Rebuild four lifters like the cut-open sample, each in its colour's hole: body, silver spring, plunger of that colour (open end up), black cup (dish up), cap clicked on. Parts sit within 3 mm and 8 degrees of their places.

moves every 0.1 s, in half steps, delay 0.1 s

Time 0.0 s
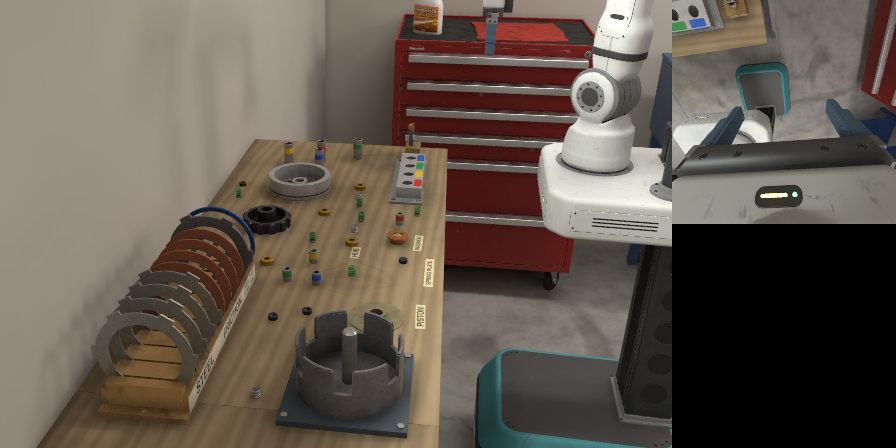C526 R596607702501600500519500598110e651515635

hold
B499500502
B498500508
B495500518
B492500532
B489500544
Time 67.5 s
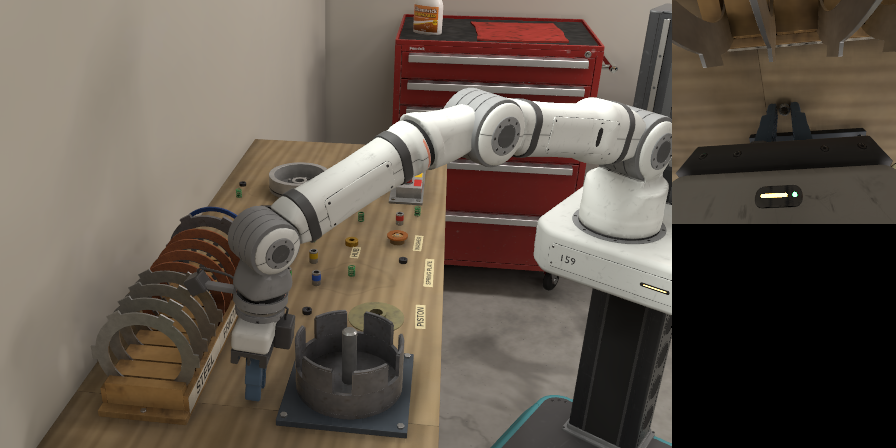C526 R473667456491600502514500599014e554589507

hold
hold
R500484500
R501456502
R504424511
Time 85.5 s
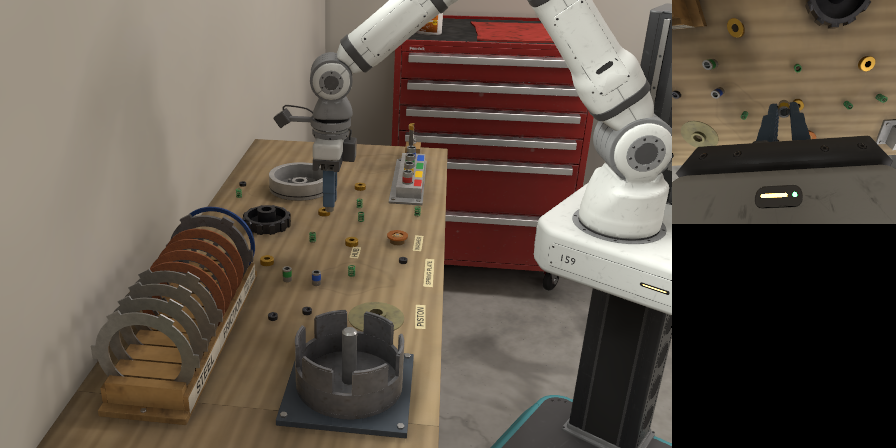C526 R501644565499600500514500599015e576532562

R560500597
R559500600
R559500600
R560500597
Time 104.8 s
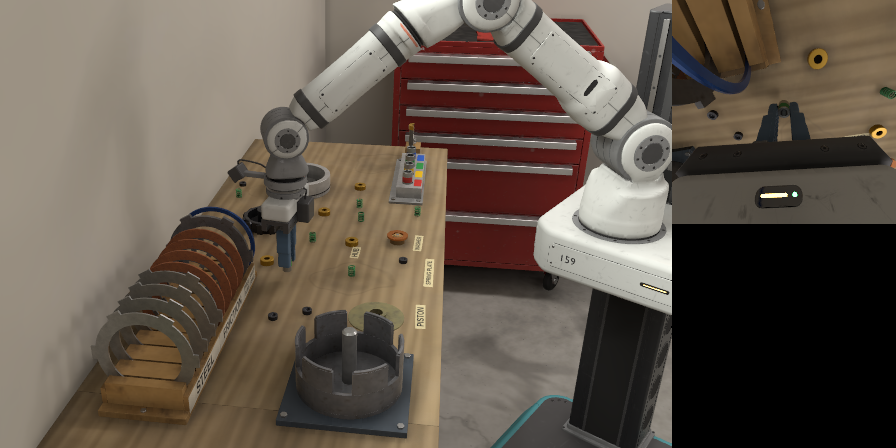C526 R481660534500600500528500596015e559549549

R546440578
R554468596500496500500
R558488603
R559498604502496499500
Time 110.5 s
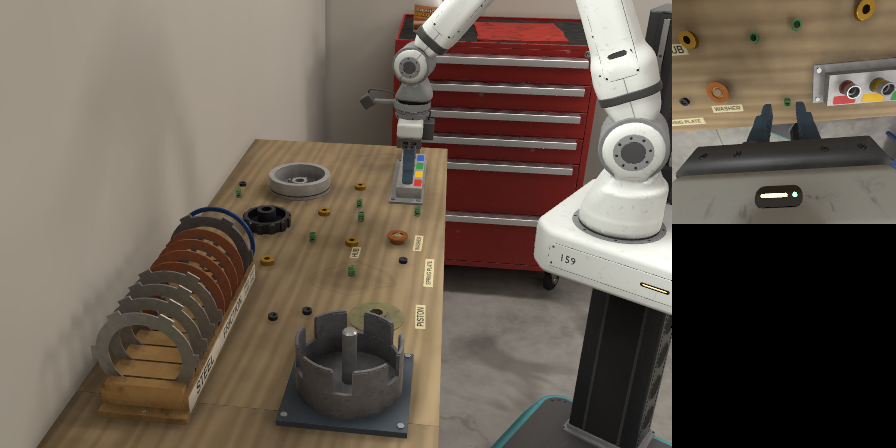C526 R539648596500600501515499599031e599522575

R482500378
R482500378
R482502378
R483512385
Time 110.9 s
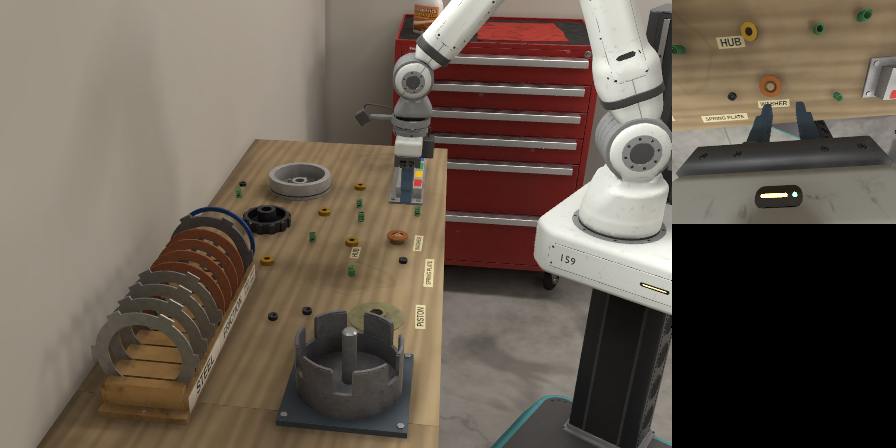C526 R536648572500600501515499599031e599521566

R482532390
R485552411
R490564443
R495554475
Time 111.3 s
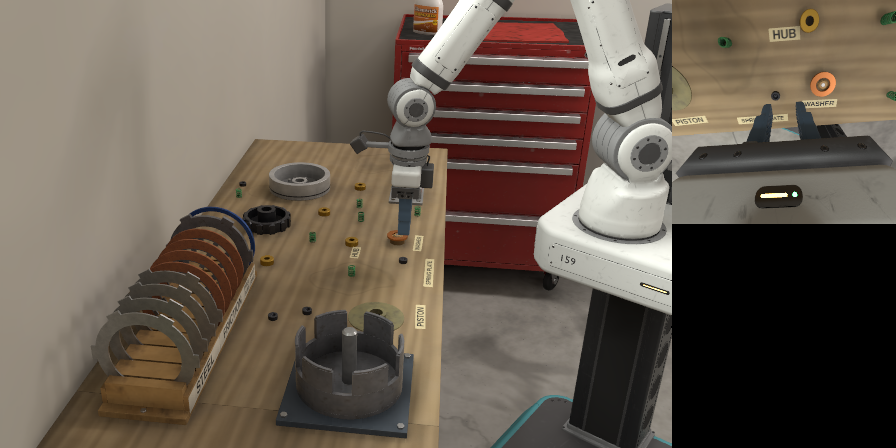C526 R533655552500600501515499599031e593523558

R498530492
hold
hold
hold
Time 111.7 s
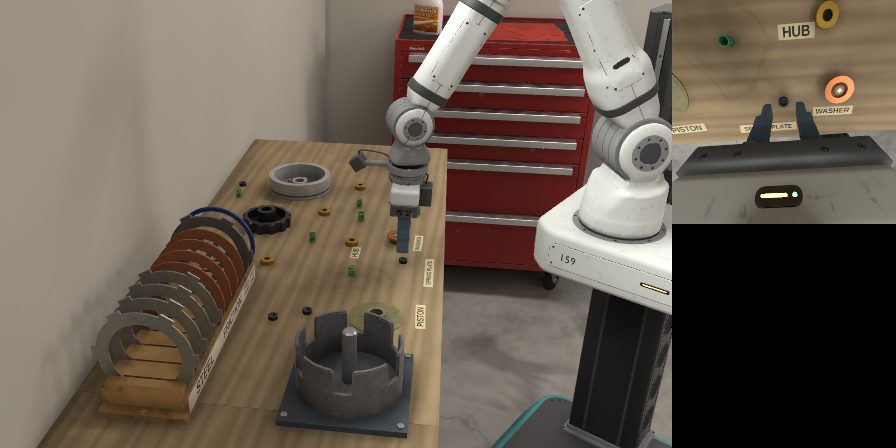C526 R533660550500600500515500599031e587526556

R500518500
R502534499
R502540499
R502528499
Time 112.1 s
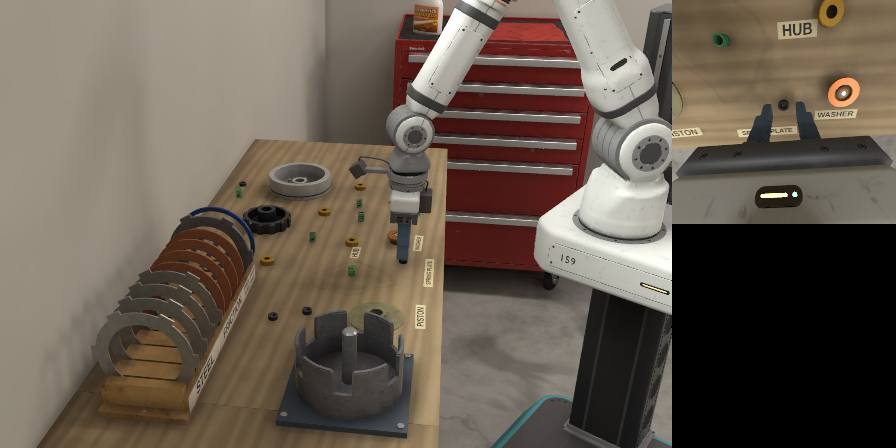C526 R533665550500600500515500599031e584528556

R502514499
R500504500
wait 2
R500500500500500500469
hold
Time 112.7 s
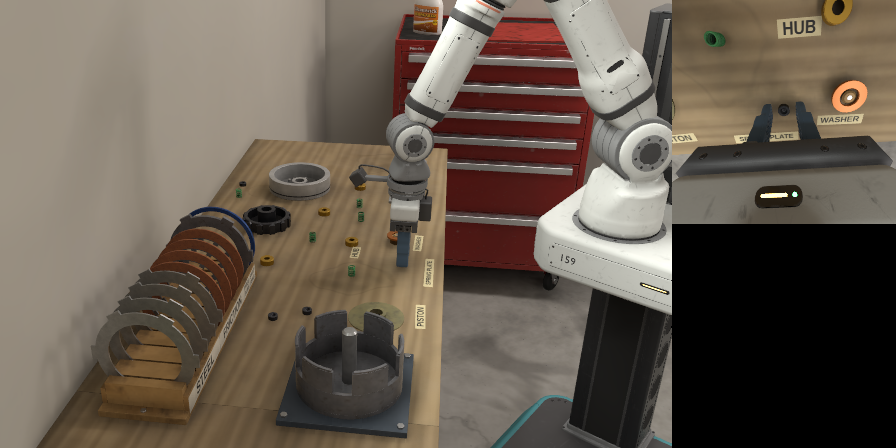C526 R533667550500600500515500599031e581529556

hold
hold
hold
hold
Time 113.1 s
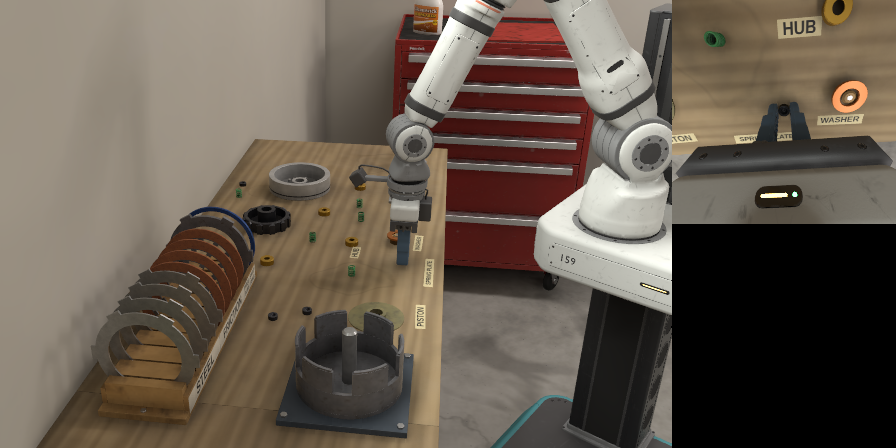C526 R533667550500600500515500599015e581529556

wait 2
R500486500
R500462500
R502434508
R505414520
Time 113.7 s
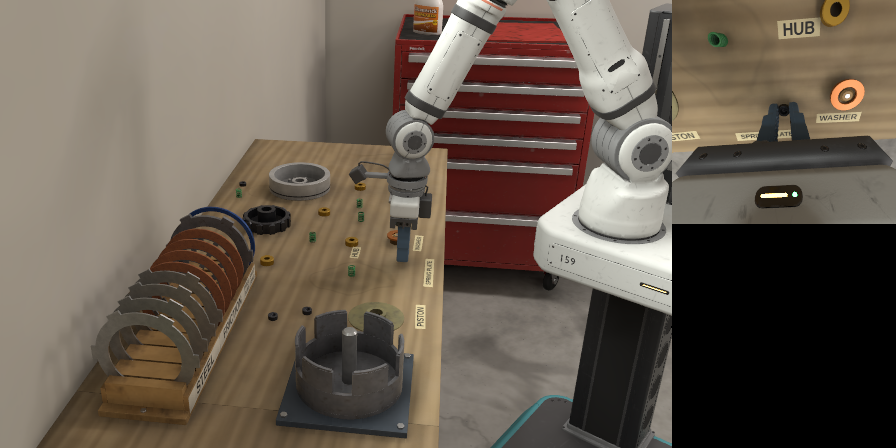C526 R533664550500600500515500599014e584528556

R506414545
R509434574
R513462597
R515484607
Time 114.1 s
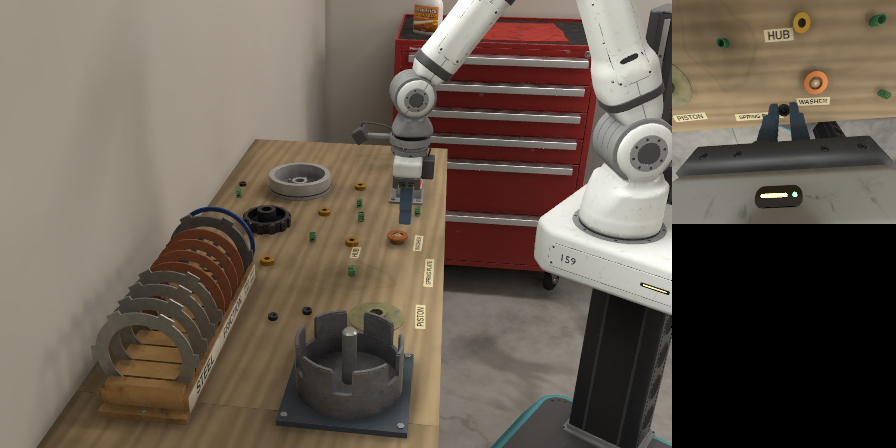C526 R534649558499600500515500599014e597521561

R514496610
R514500610
R515500612
R515500612
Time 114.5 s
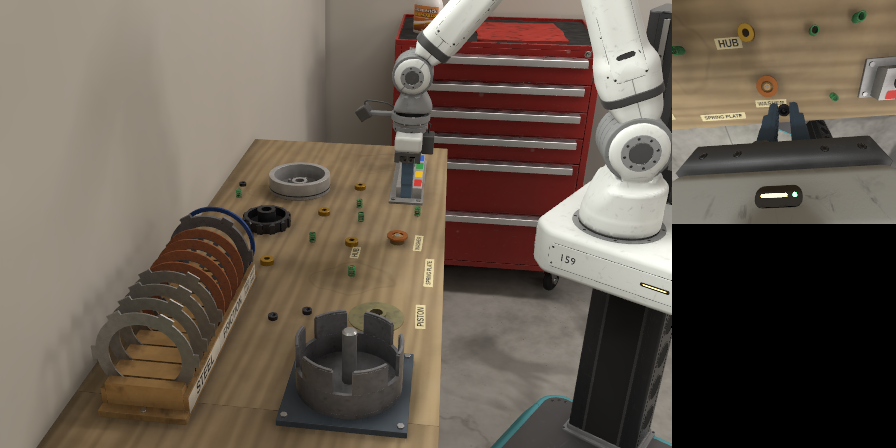C526 R536647579500600499515501599014e600521568

R513500613
R512502611
R514502610
R515502612
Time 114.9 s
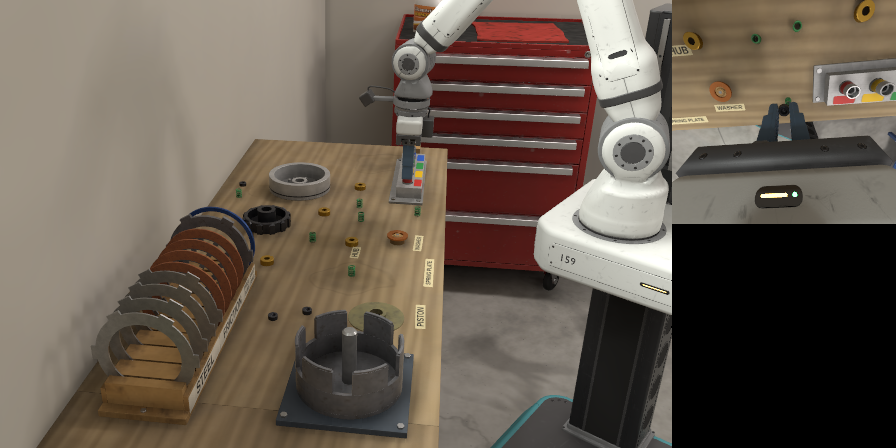C526 R539646601500600499515501599014e600522576

R513502601
R510502584
R506500557
hold
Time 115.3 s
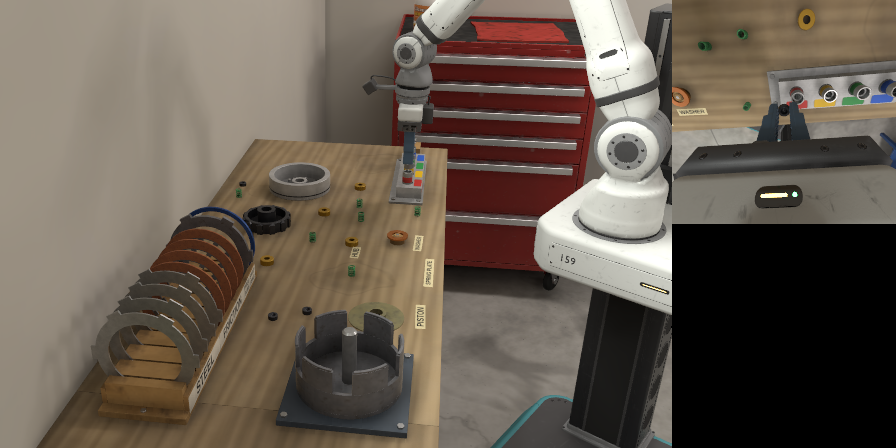C526 R541647621500600499515501599014e598524585

R501500506
hold
R500500500
R498502501
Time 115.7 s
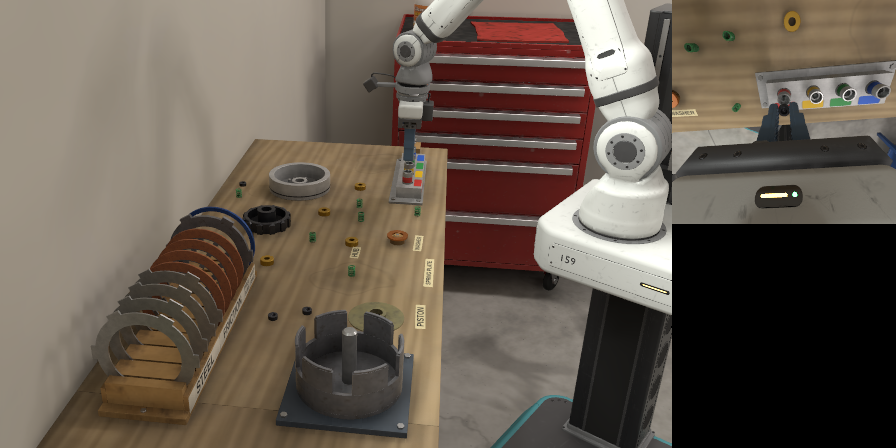C526 R542647625500600500515500599014e598524586

R498514501
R498526501
R500530500
R500526500
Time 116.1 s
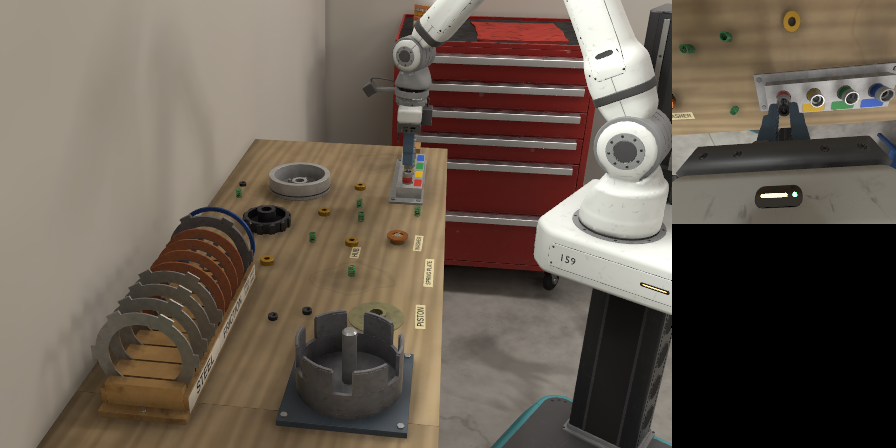C526 R542650625500600500515500599014e596525588

R500518500
R500514500
R500508500
hold
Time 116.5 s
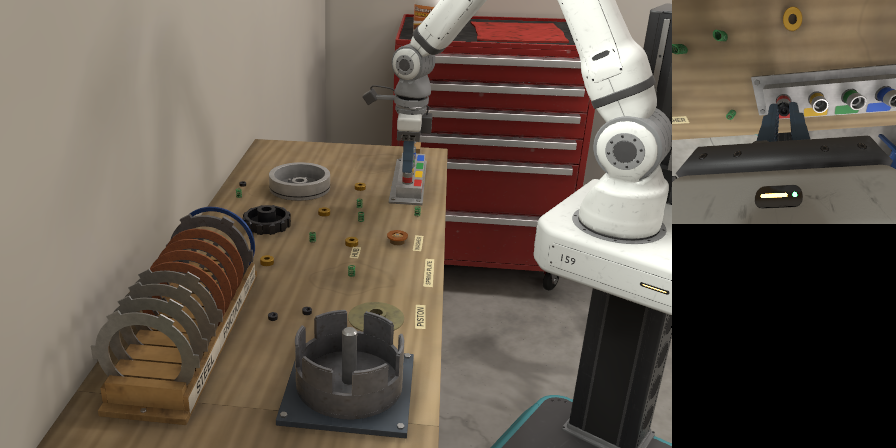C526 R542654625500600500515500599014e594527589

hold
R500500500500500500517
hold
hold
hold
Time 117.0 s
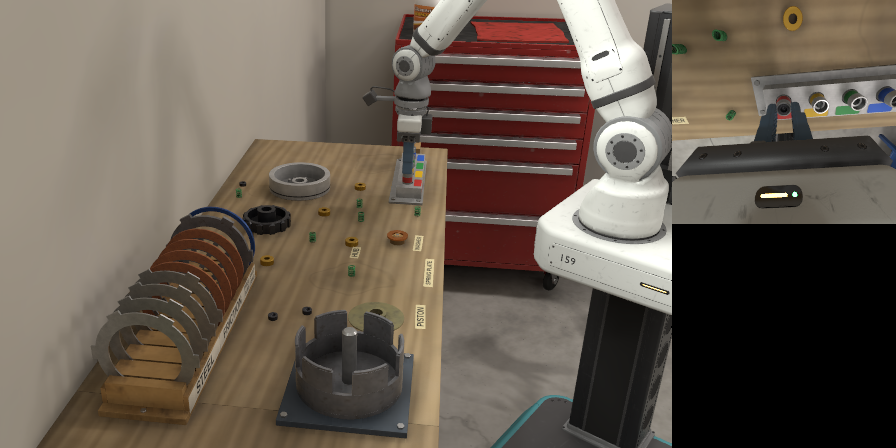C526 R542654625500600500515500599023e594527589

R499496498
R496478489
R490462476
R475464445
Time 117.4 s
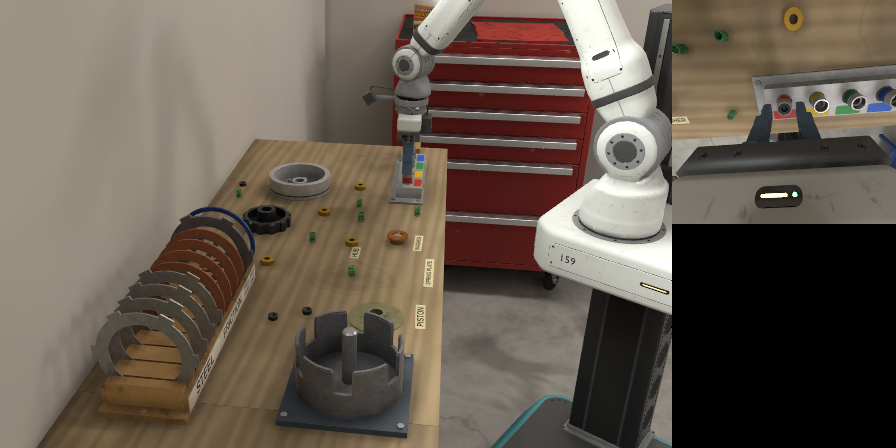C526 R541653624500600500515500599031e594526588

R462478416
R453492397
R453496393
R454500395
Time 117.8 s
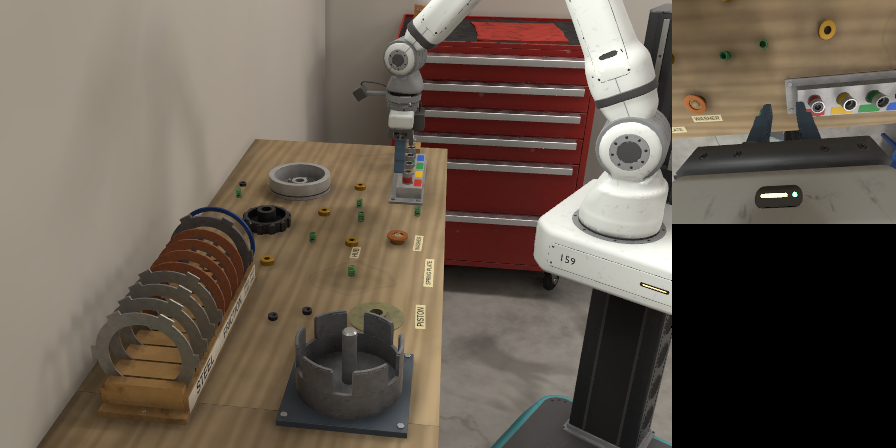C526 R535648610500600500515500599031e595524581

R452500396
R452500396
R452500396
R454500395
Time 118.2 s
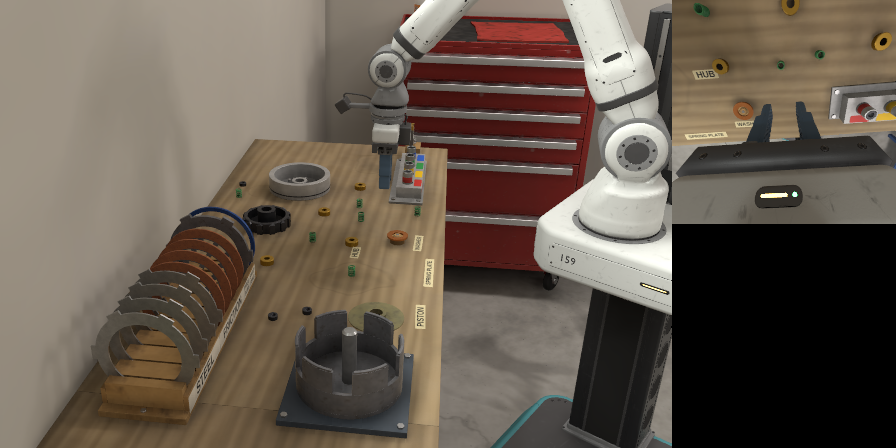C526 R526647589500600501515499599031e591524573

R452500396
R452500396
R452500396
R454502395
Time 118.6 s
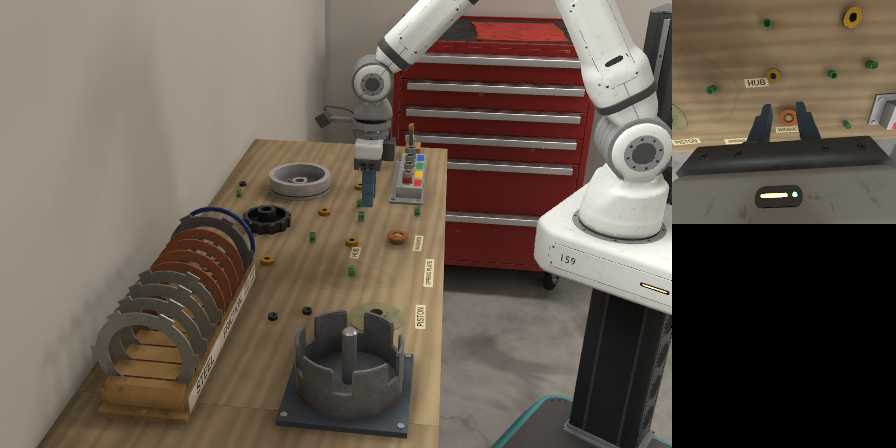C526 R517647568500600501515499599031e586527564

R454500395
R455500396
R453500397
R453500397
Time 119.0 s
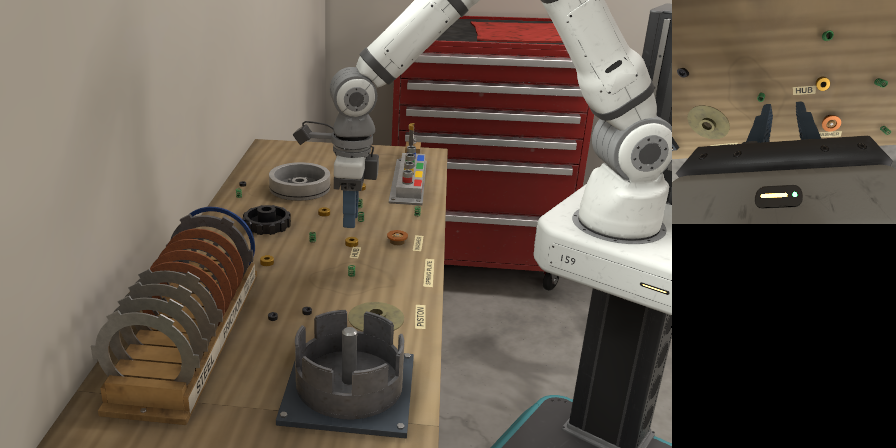C526 R508647547500600501515499599031e580530555

R452500396
R452502396
R453506397
R456524403
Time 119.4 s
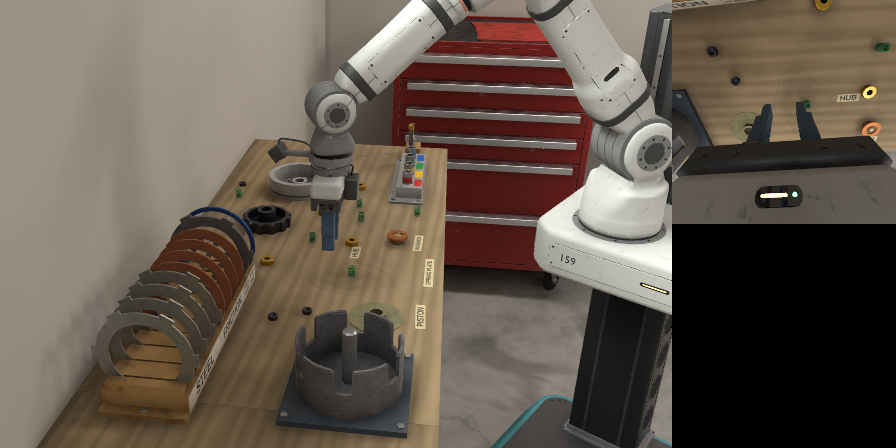C526 R498648526500600501515499599031e573537546

R463544413
R474558441
R484558470
R495538491
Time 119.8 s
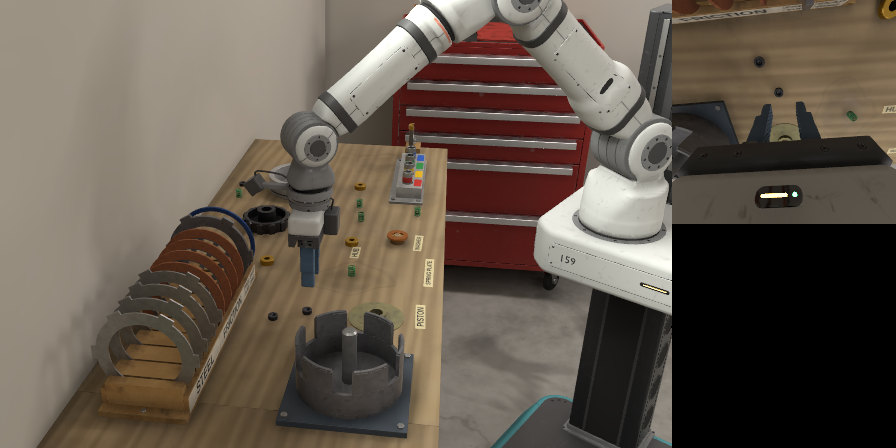C526 R491655509500600501515499599031e565547536

hold
hold
hold
hold
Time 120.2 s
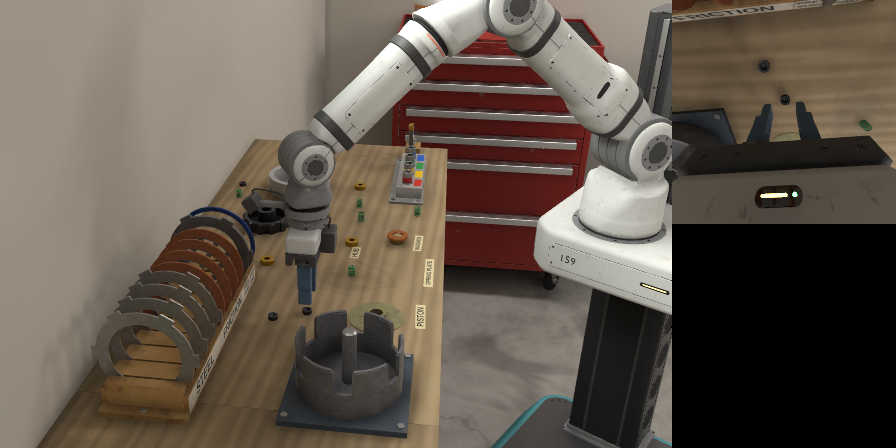C526 R490660508500600501515499599031e563549535

hold
R499520503
R499538503
R499542503
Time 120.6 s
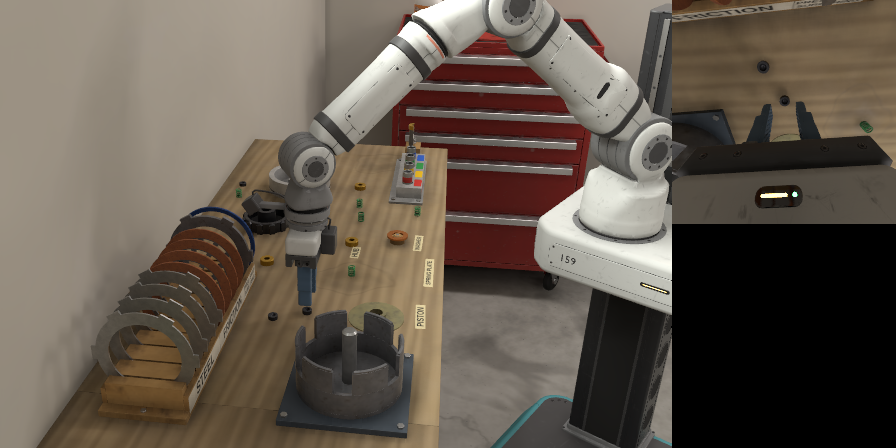C526 R490662508500600500515500599031e562550535

R498528501
hold
R500506500
hold
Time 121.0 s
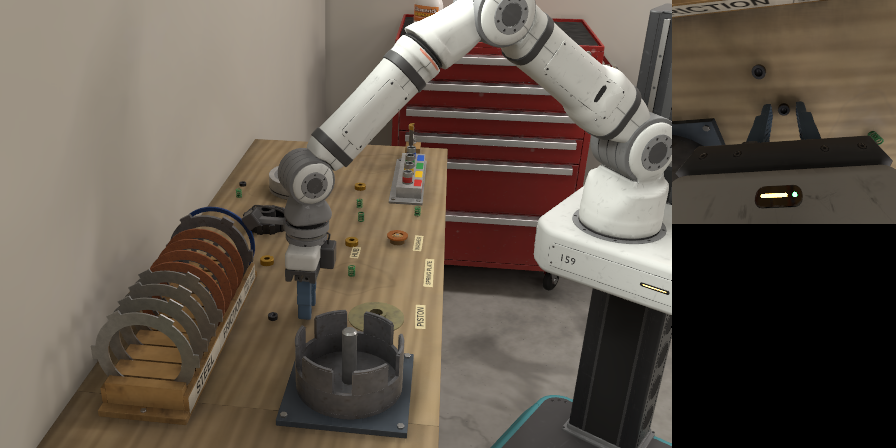C526 R490667508500600500515500599031e560553534

hold
hold
R500498500500500500469
hold
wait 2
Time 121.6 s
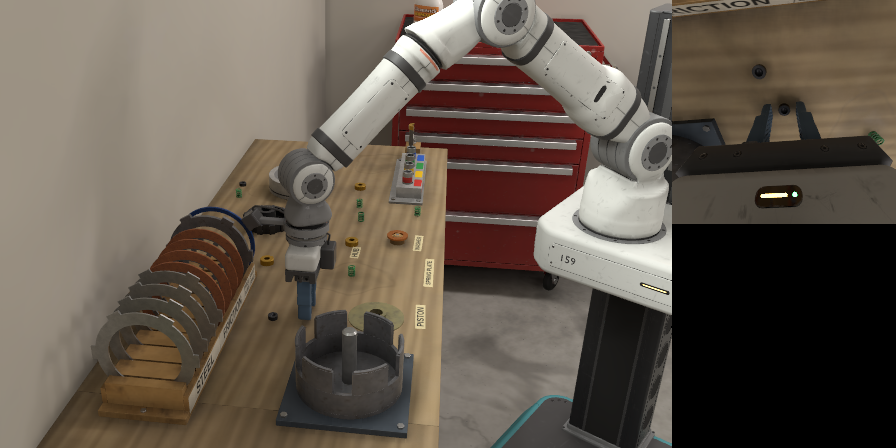C526 R490667508500600500515500599029e560553534

hold
hold
hold
hold
R501486502
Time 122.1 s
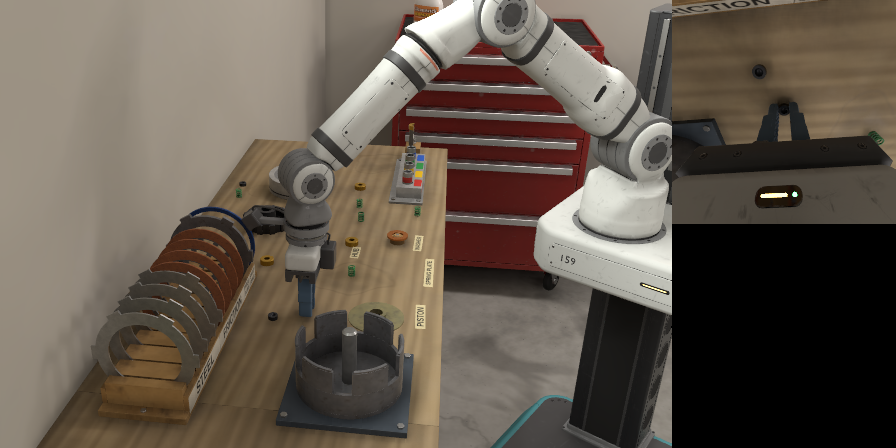C526 R490667508500600500515500599014e560553534

R501458502
R503428510
R511408523
R522416550
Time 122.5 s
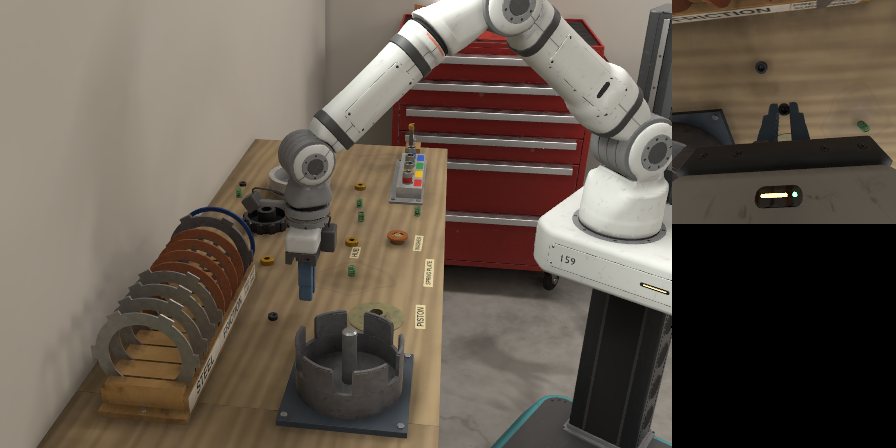C526 R490658509499600500515500599014e563549535

R534438577
R542468598
R544486606
R545496608
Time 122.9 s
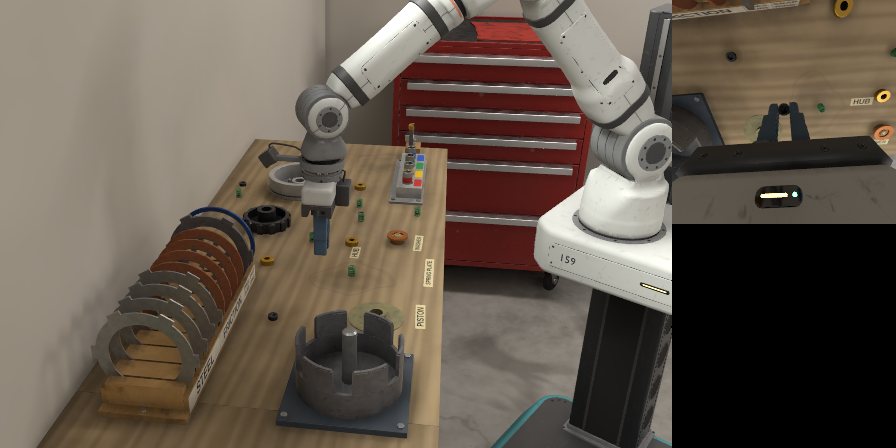C526 R497647525499600500515500599014e571538544

R547500607
R547500607
R545500608
R545498608
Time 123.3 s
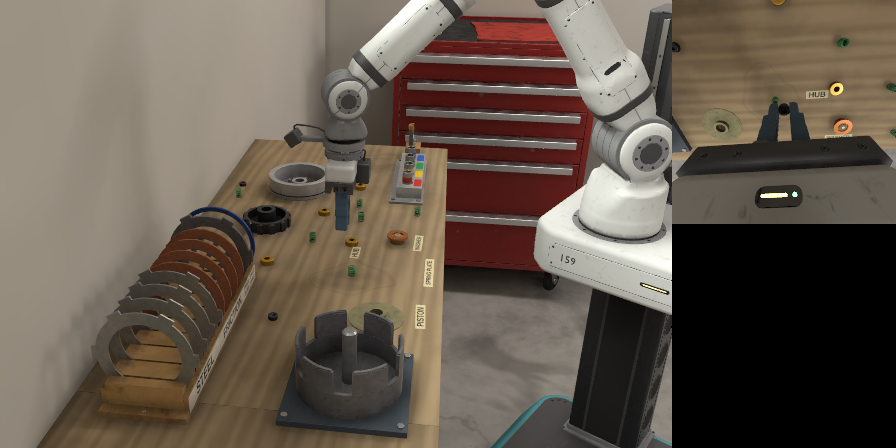C526 R506647546499600500515500599014e578531554

R545500608
R547500607
R547500607
R548500609
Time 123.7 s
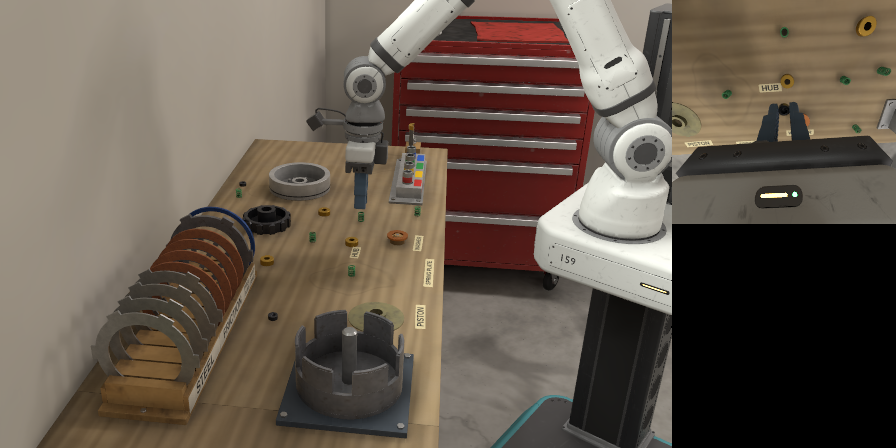C526 R515647568500600500515500599014e584527564

R545498608
R545500608
R545498608
R547500607
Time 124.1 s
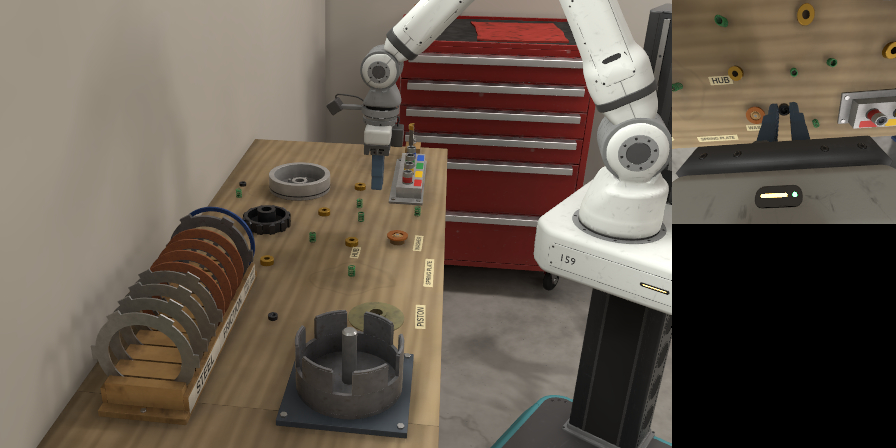C526 R524647590499600499515501599014e590525572

R545500608
R545500608
R545500608
R545500608
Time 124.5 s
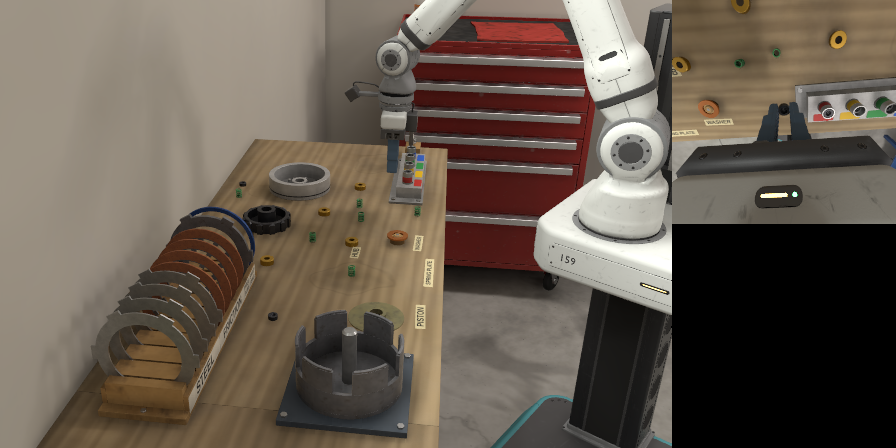C526 R533647611499600499515501599014e594524580

R545500608
R543500600
R537500583
R524498556
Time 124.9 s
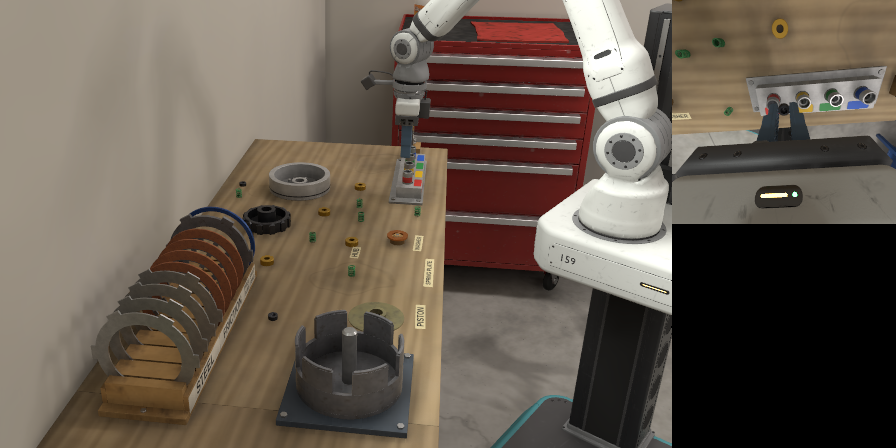C526 R542647632499600499515501599014e597526589

R511498526
R501500506
hold
hold
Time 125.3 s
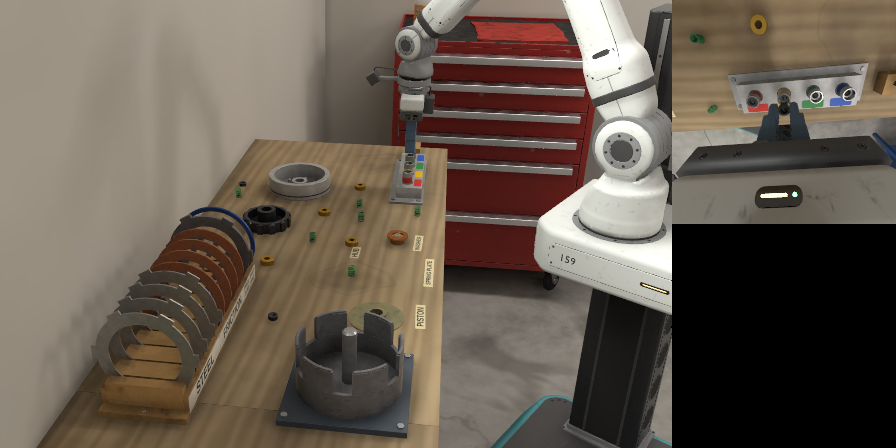C526 R544647637500600500515500599014e597526592

R500514500
R500526500
R500532500
R498524501
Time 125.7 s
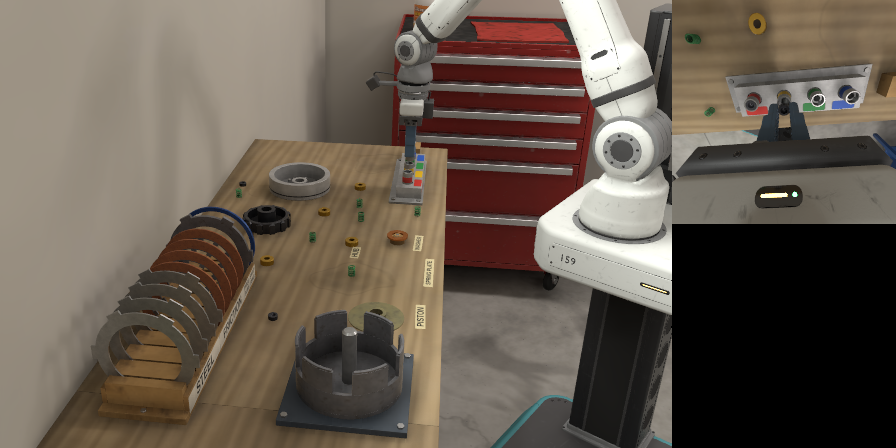C526 R544650637500600500515500599014e596527593

R500518500
R500514500
hold
R500502500
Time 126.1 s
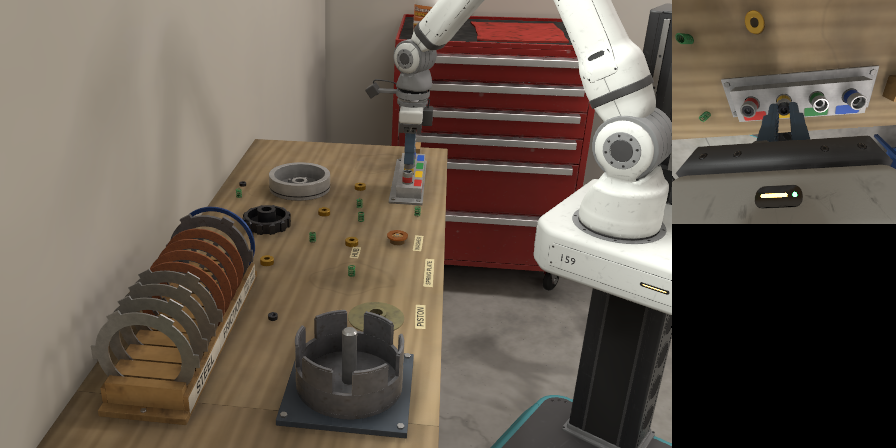C526 R544654637500600500515500599014e594529595

hold
hold
R500500500500500500517
hold
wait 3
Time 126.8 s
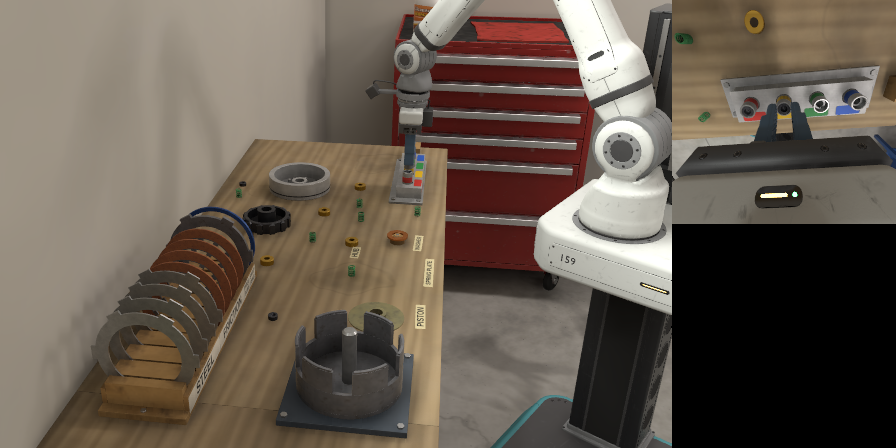C526 R544654637500600500515500599023e594529595

hold
R496488493
R492468482
R476460456
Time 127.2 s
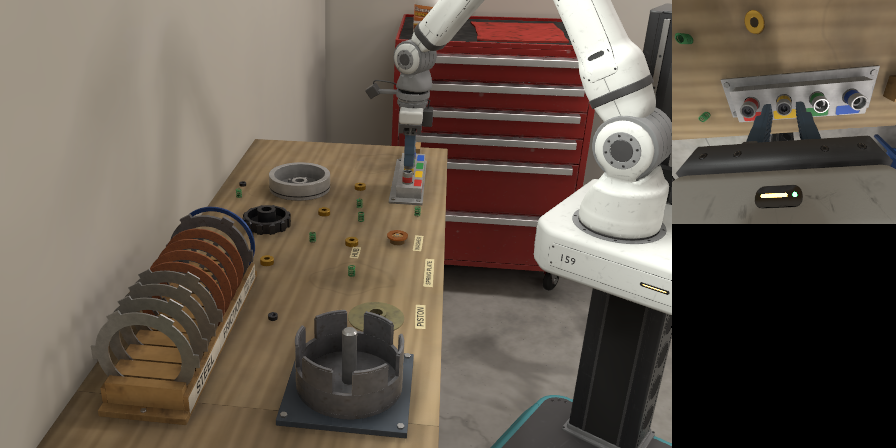C526 R544654637500600500515500599031e594529595

R461472423501500502500
R448488401
R443496392499500503500
R443498392499500503500
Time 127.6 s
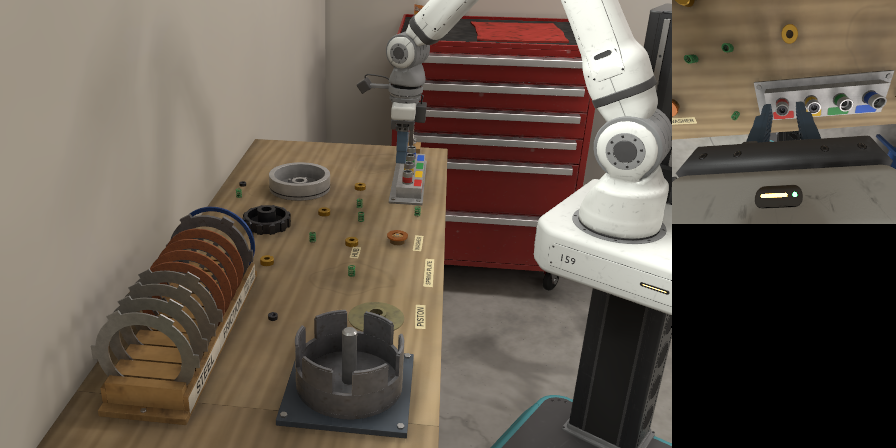C526 R537648624499600501515499599031e595526587

R445500391500500504500
R445500391
R445500391499500503500
R443500392498500504500
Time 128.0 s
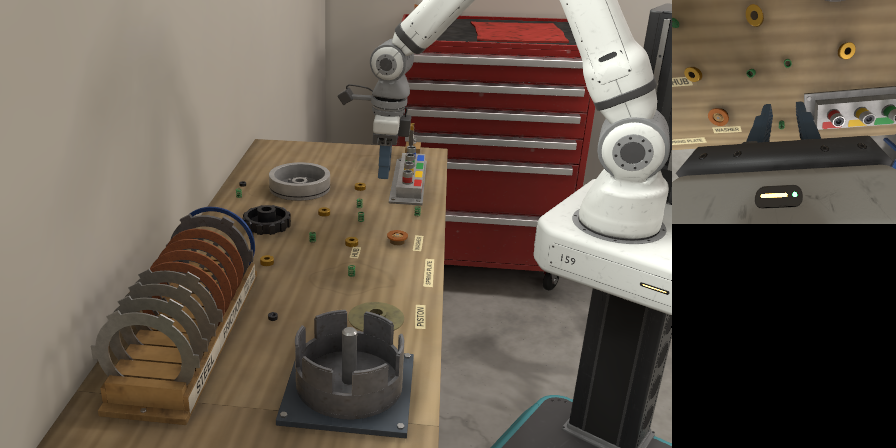C526 R526648602497600502515499599031e591525578

R443500392
R443500392498500504500
R443500392500500504500
R444500394
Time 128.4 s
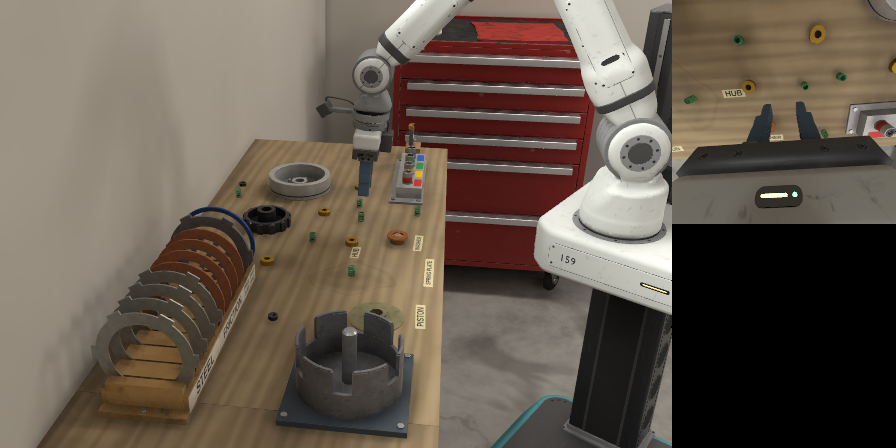C526 R515648580495600501515500599031e586527569

R444498394499498503500
R444500394498498504500
R443500392
R445500391499500503500
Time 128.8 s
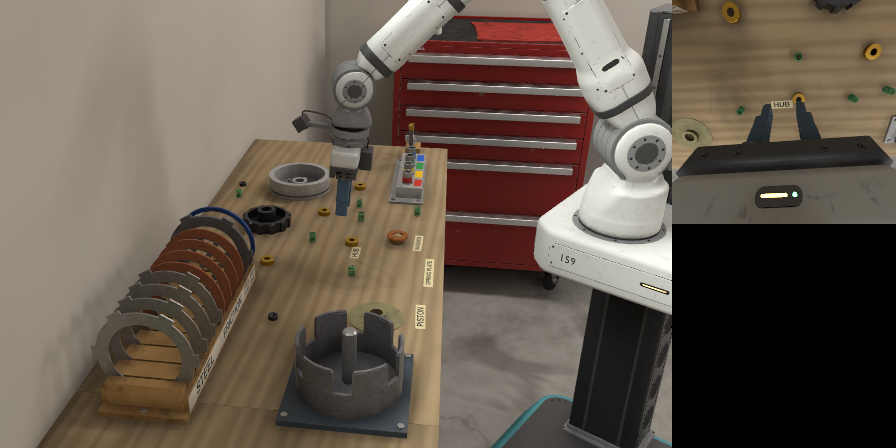C526 R504648559493600501514500599031e580530560

R446500393500500504500
R444500394
R444500394
R444500394499500503500
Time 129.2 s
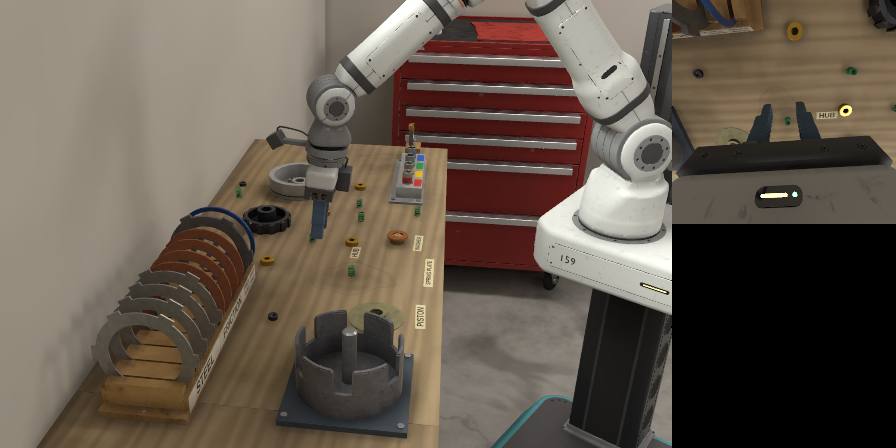C526 R493648537491600502515499599031e573535550

R446502393
R448512396500500504500
R448532401
R458552420499500503500
